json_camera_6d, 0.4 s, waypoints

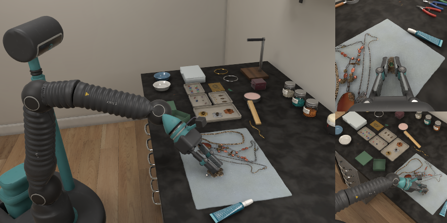R 141 162 894, 72 69 -11, -53 44 -72, 15. Camera 616, -5 -87 -49
{"arm": {"position": [0.141, 0.162, 0.894], "rotation": [0.447, -0.578, -0.683, -0.530, 0.443, -0.723], "gripper": 0.015}}

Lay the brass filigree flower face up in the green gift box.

{"arm": {"position": [0.127, 0.122, 0.912], "rotation": [0.449, -0.577, -0.682, -0.530, 0.442, -0.723], "gripper": 0.010}}
